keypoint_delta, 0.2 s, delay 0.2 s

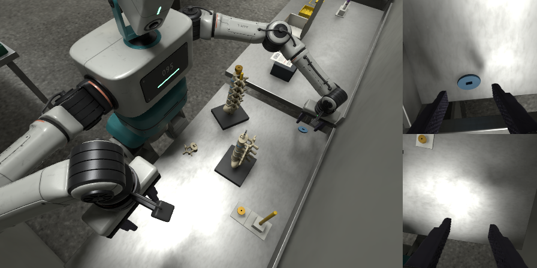R -122 508 95, 0 100 0, -56 0 -83, 62. L 517 812 545, 13 97 22, -85 0 52, 73. Base. Camera 873, 2 86 51, 100 -2 0

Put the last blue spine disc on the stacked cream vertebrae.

R500500500 L506536505493500496500500508 B500500500
